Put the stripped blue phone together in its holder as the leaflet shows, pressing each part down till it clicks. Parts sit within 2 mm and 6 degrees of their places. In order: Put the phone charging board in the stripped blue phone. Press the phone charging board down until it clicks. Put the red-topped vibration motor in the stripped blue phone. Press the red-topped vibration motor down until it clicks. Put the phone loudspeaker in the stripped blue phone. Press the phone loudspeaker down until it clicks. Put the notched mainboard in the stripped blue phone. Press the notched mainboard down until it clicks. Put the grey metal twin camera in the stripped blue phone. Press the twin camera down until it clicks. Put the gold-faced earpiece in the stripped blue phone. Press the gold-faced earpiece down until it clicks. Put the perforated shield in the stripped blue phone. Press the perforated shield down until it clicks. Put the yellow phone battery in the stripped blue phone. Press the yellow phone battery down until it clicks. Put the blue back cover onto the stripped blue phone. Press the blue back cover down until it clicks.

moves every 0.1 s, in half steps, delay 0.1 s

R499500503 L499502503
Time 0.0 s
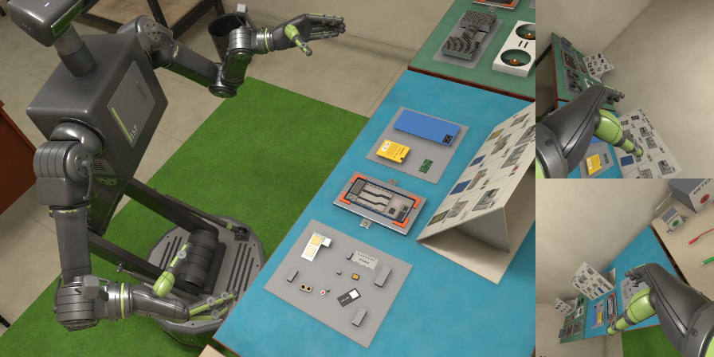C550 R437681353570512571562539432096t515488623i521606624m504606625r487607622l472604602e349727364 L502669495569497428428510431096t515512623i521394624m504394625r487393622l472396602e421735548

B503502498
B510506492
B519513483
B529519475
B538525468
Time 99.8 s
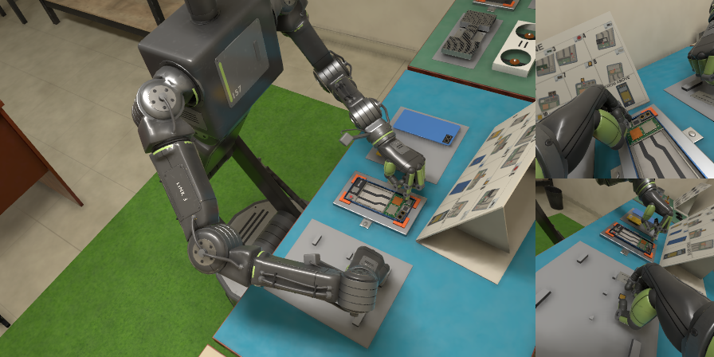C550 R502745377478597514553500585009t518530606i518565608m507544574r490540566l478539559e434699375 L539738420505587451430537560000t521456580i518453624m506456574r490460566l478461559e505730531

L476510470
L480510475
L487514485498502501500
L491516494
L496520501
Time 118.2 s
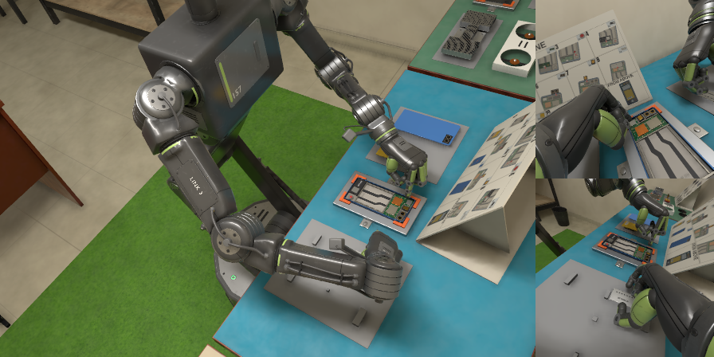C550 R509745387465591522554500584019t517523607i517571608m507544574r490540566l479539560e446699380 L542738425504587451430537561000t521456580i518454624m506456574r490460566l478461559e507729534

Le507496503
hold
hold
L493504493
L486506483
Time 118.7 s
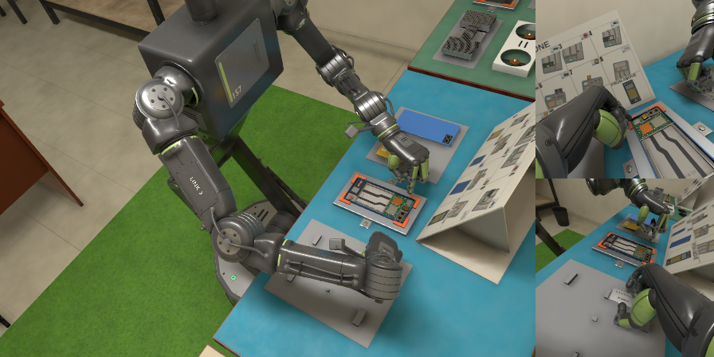C550 R509745387465591522554500584019t517523607i517571608m507544574r490540566l479539560e446699381 L543737426504587451430537561000t521456580i518453624m506456574r490460566l478461559e508728536

L479510474499498498500
L476512470
L478516476
L487518485
L494520495
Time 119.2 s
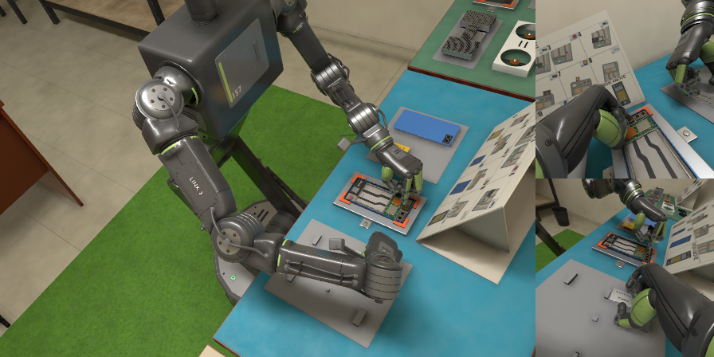C550 R508745387465591522554500584019t517523607i517571608m507544574r490540566l479539560e446699381 L538740419505587451430538560000t521456580i518453624m506456574r490460566l478461559e503731530

L497522502
L496524505
L496532505503500500500i499499500
L497538502
L498542504i499499500
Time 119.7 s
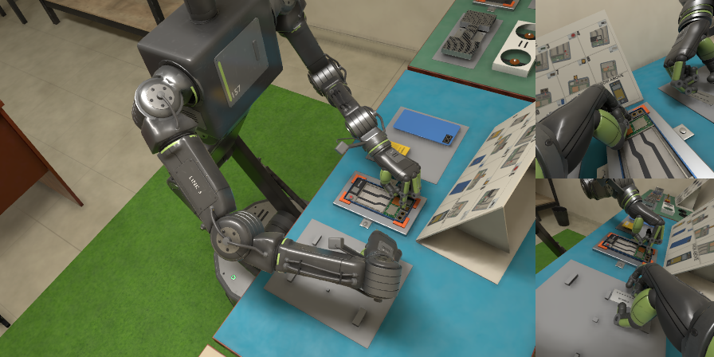C550 R508745388466591522554500584019t517523607i517571608m507544574r490540566l479539560e446699381 L537742419506586449430540560000t521456580i517452625m506456574r490460566l478461559e501731530

L498542504i500499500
hold
hold
L500534503
L500526503i499499500
L501514502
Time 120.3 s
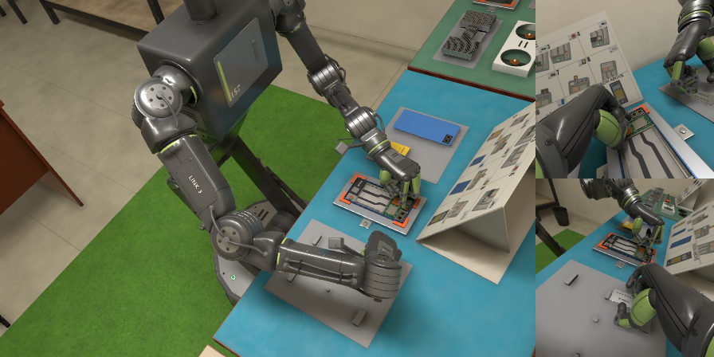C550 R508745387465591522554500584019t517523607i517571608m507544574r490540566l479539560e446698381 L537742419506586449431540560000t521456580i517452624m506456574r490460566l478461559e501731530

L501502502
L501496502
L500494503
L501494502i499498500
L504496502i500499500
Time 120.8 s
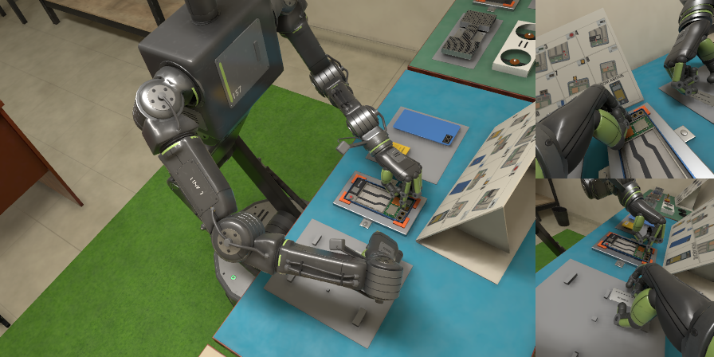C550 R509745387465591522554500584019t517523607i517571608m507544574r490540566l479539560e446699381 L537741418505587451430538561000t521456580i517454624m506456574r490460566l478461559e502731529

L504504502
L501510502i500499500
L498514501i500499500
L497518502i499497501
L495524504e504500505
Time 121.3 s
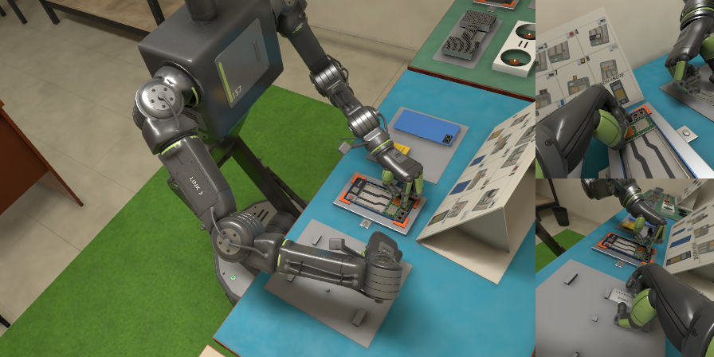C550 R509745387465591522554500584019t517523607i517571608m507544574r490540566l479539560e446699381 L538742418505587451430538560000t521457581i518455623m506456574r490460566l478461559e502731529

L495532504i499496501e502500506
L497536502e497502502
L497538502i499497501
Li500498501
hold
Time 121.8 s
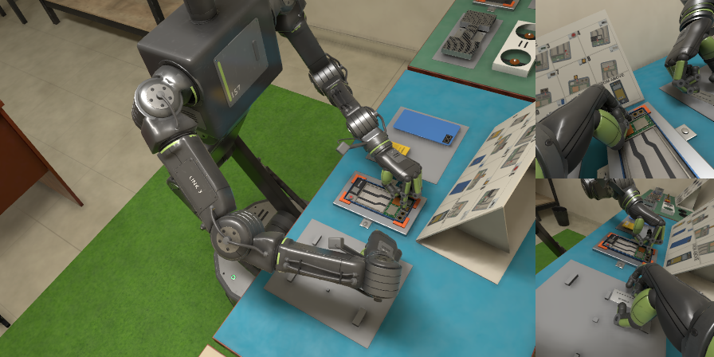C550 R508745388465591522554500584019t517523607i517571608m507544574r490540566l479539560e446699381 L538742419506586449430540559000t521457580i517453624m506456574r490460566l478461559e502731530

L498540501i499497501
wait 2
L500530500
L502522499i500499500
L504506499
L507492503
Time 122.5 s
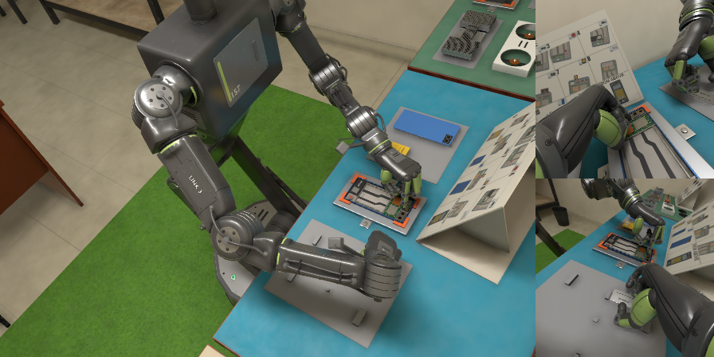C550 R508745387465591522554500584019t517523607i517571608m507544574r490540566l479539560e446699381 L538742419506586449430540560000t521456580i517452625m506456574r490460566l478461559e502731530

L512482516
L517476530i500502500
L517482537i500503499
L515488531
L507496517i500499500
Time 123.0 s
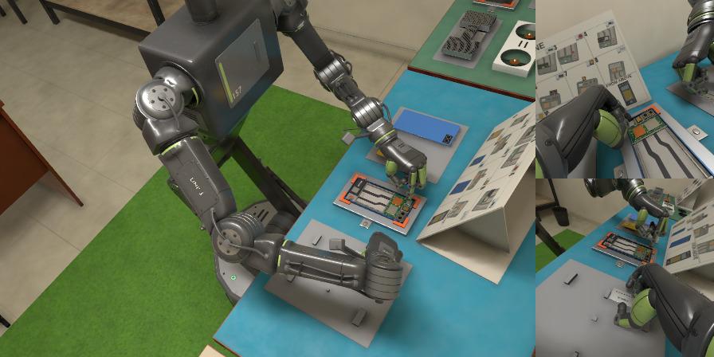C550 R509745387465591522554500584019t517523607i517571608m507544574r490540566l479539560e445699380 L541738423505587451430538560000t521456580i517452624m506456574r490460566l478461559e506729534

Li500499500
L500502500i500499501
hold
R500502503 L500500503
R502508503500498500500 L501496514500502500500
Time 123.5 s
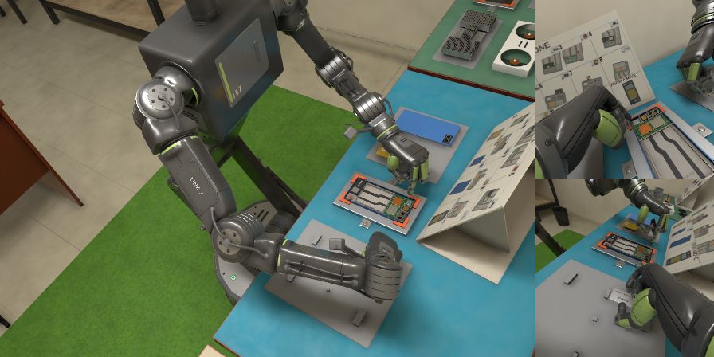C550 R509745387465591522554500584019t517523607i517571608m507544574r490540566l479539560e446699380 L542737425505587451430538561000t521456580i517452625m506456574r490460566l478461559e507729535

R504516505 L504492529
R504522505499498498500 L507488551498506501500
R504526505 L511484571498508501500
R501522504 L515484583500508500500
R500514503 L514490588500508500500
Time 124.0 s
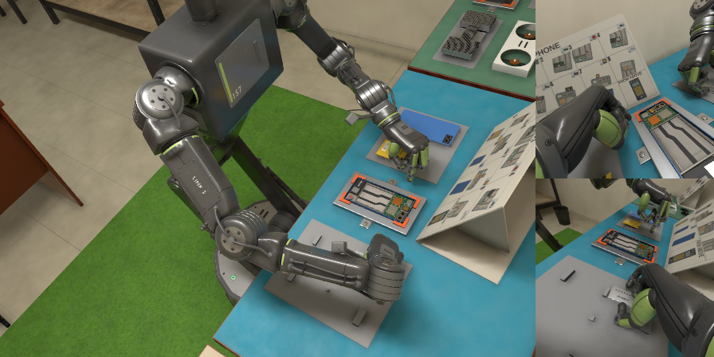C550 R510749388466591521553500585019t517523607i517571608m507544574r490540566l479539560e448699382 L544734435503587451432538563000t521456580i517452625m506456574r490460566l478461559e510725547

L513498587500510500500
Ri501497499l500500499 L513504579501510502500
Rt500505499i501493498m500500497r500500497l500500497 L510506559e518440566
Rt500509497i501490496 L508506539500504500500e512456543
Rt499500500i499503501m500500501r500500501l500500501 L502504516e507478520
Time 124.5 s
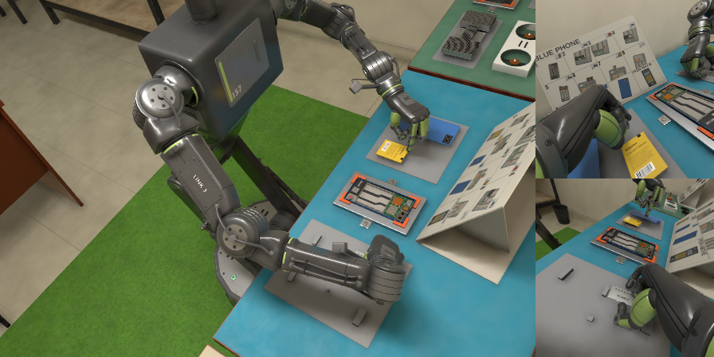C550 R510750388466592521553500585017t517523606i517568607m507544573r490540566l479539559e448699383 L548733457499587451437537568000t521456580i517452625m506456574r490460566l478461559e514710570

Rr500500502l500500502 L499502506
Rt499497501i499507502
Rt499497502i499503501
Rt499497502i500503501
Rt499497502
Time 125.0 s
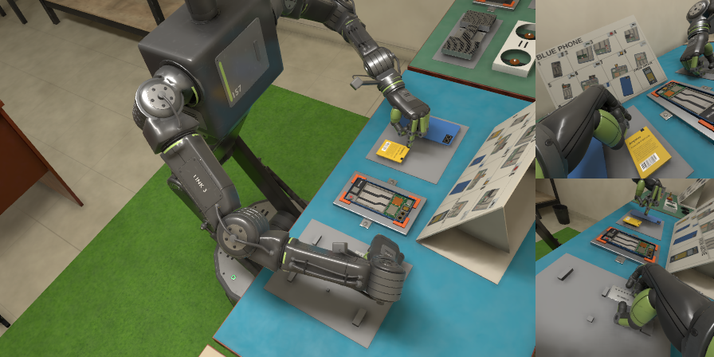C550 R510750388466592521553500585017t517525606i517570607m507544574r490540566l479539559e448699383 L548733459498587451438537569000t521456580i517452625m506456574r490460566l478461559e515707573

R497506500t499497502i500502501 L498502497
Rt499497501
Rt498497501i499501501
L497502500
Rt498497501
Rt498497501
Rt500503500i501495500
R496506498
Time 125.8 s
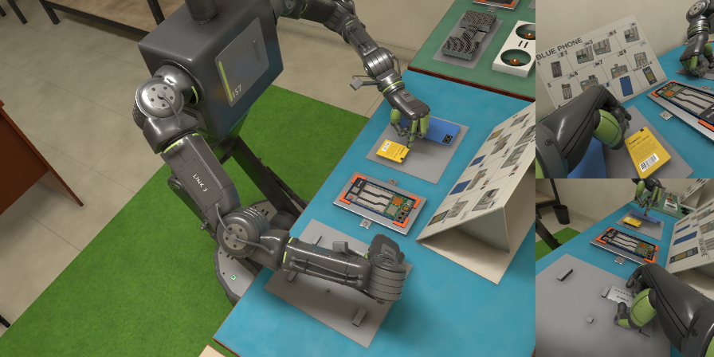C550 R510750388466592521553500585019t517523606i517571608m507544574r490540566l479539559e448699383 L548733459498587451438537569000t521456580i517452625m506456574r490460566l478461559e515708573

hold
Rt500503500i500495500
R496504501t500503500i500495500
Rt499499500
Rt499500500i500499500
Rt500502499i501498499m500500499r500500499l500500499
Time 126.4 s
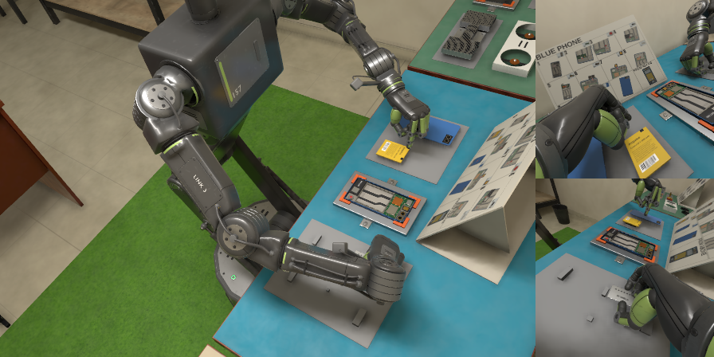C550 R510750388466592521553500585013t518526606i518564608m507544574r490540566l479539559e448699383 L548733458498587451438537569000t521456580i517452625m506456574r490460566l478461559e515708573

Rt500504499i501497498m500500497r500500497l500500497
Rt500505499
Ri500495498m500500497r500500497
Rt499503499m500500497r500500497l501501498
hold
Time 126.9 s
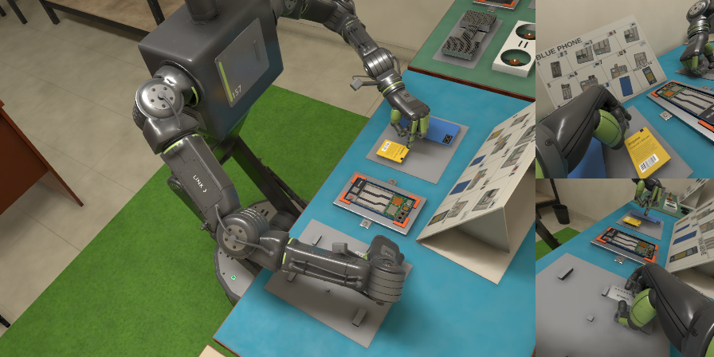C550 R510750388466592521553500585012t518527606i518565608m507544571r490540563l478540557e448699383 L548733458498587451438537569000t521456580i517452625m506456574r490460566l478461559e515708573

Rt500503499m500500497r500500497l501501498
hold
Rm500500497r500501498l500500498
hold
R498504501
R497500502m500501498r499501499l500501499
R497494502
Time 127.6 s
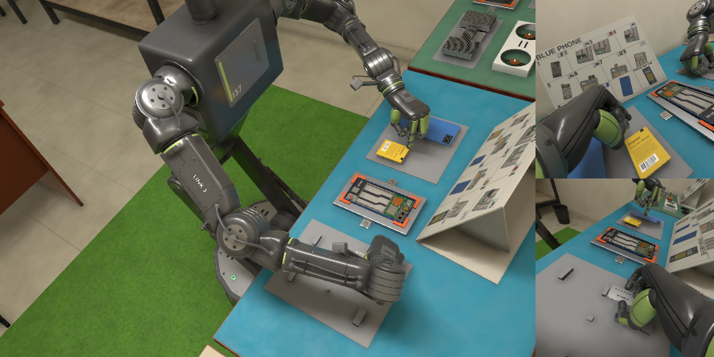C550 R510750388466592521553500585012t518527607i517565608m507544566r491541559l479541553e448699383 L548733458498587451438537569000t521456580i517452625m506456574r490460566l478461559e515708573

R498484501t500502498i501496498r499501499
R500474503500502500500t500501499i501497499m500500501r500501500l500499501
R501468504500508500500m500499502r500500501
R507468513500520500500t499501499m500499503r500500502l500499502
R515474524502536499500e462512488
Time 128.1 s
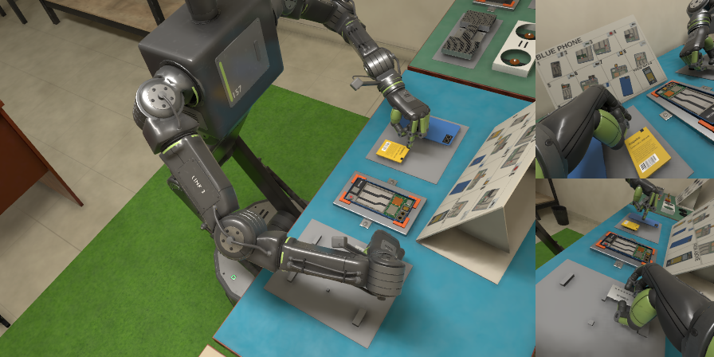C550 R510745389466591522555500584013t518527607i518565608m507544565r490542558l478541553e446699381 L548733458498587451438537569000t521456580i517452625m506456574r490460566l478461559e515708573

R520480535502552499500
R525486541500564500500
R528492546500570500500
R529496548500572500500
R529498551502574499500
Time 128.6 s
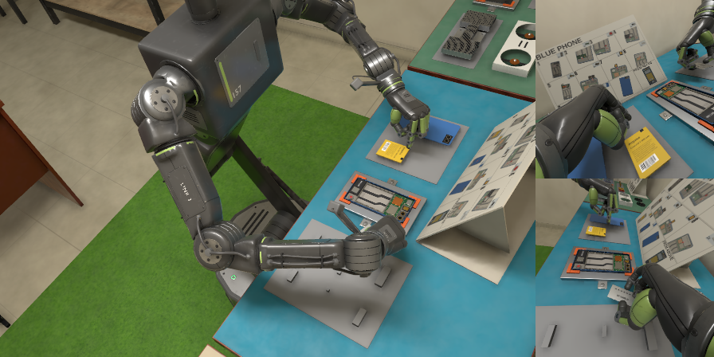C550 R517740398480592535588501548012t517527607i518565608m507544567r490542560l478540554e433706380 L548733458498587451438537569000t521456580i517452625m506456574r490460566l478461559e515708573

R529502551502574499500t500502499i500496499l501500500
R529506553502572499500
R529508553502570499500i500495498m500500499r500500499l501500499
R529512551502570499500t501503498m500501498
R527516547500566500500r500500498l500501498
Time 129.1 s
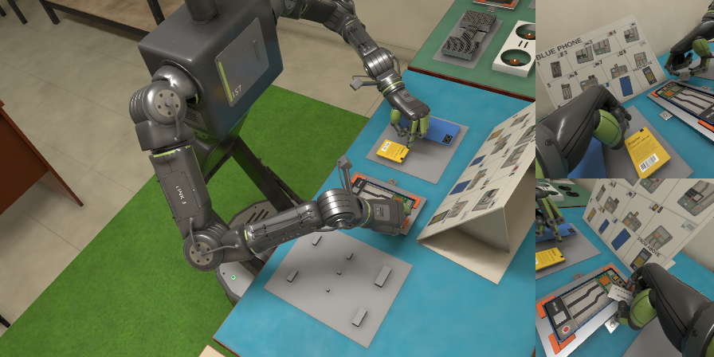C550 R526740413507591540599500483012t517527607i517565608m507544567r490542560l479540554e425716388 L548733458498587451438537569000t521456580i517452625m506456574r490460566l478461559e515708573

R521514536500554500500t501504498i501494498r500501498
R515512524500538500500t500504498m500500499
R507510513500522500500t500503498i501495498
hold
Rt500502499i501496499m500500501r500499501l501499501
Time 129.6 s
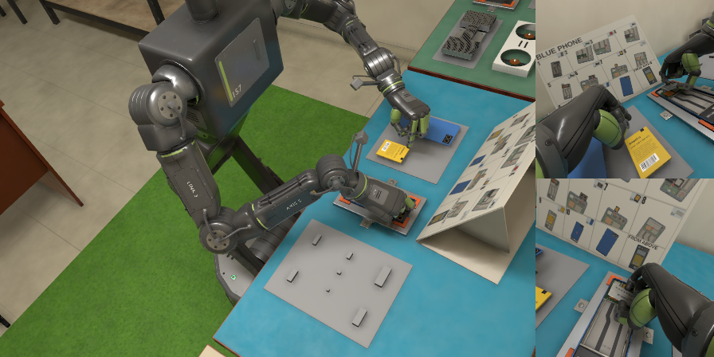C550 R532743421523591534583500444012t518527607i517564608m507545565r490543557l478541552e429725402 L548733459498587451438537569000t521456580i517452625m506456574r490460566l478461559e515708573

Rt499502499m500500502r500499502l501499502
hold
Ri500496498m500499502r500500502
hold
R496502498
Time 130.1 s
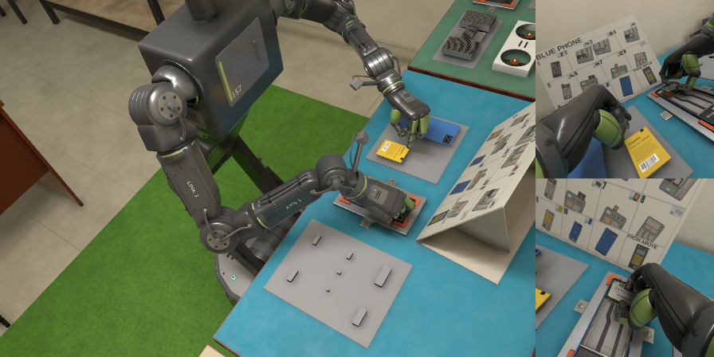C550 R532743421523591534582500443012t518528607i518565609m507544567r490542560l479540554e429725402 L548733458498587451438537569000t521456580i517452625m506456574r490460566l478461559e515708573

hold
hold
hold
R498502501495500504500
R498504501492500506500
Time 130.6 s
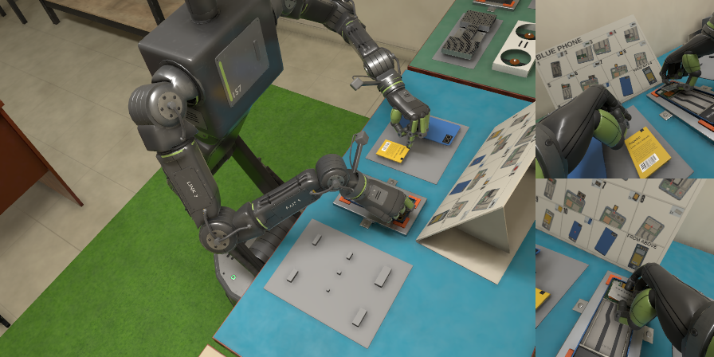C550 R532743421523591534582500443012t518528607i517564609m507543568r490542560l479540554e428725402 L548733459498587451438537569000t521456580i517452625m506456574r490460566l478461559e515708573

R500504500487502509500
R500506500484502512500
R501506502481500514500
R500504500481500514500
R498506501484502512500
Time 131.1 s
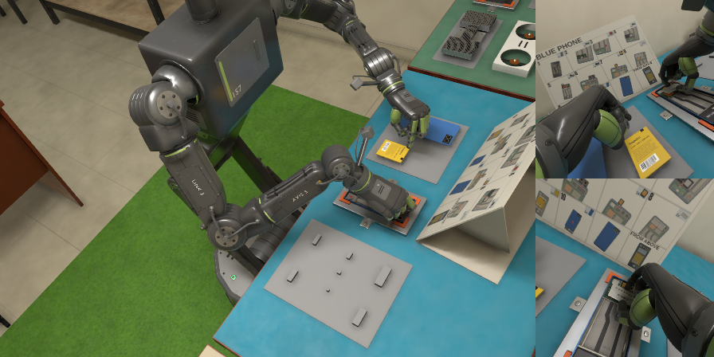C550 R532744421515597521582500443012t518528607i517564609m507543568r490542560l479540554e434724403 L548733459498587451438537569000t521456580i517452625m506456574r490460566l478461559e515708573

R498508501489502508500
R497508500494500505500
R497508500
hold
hold
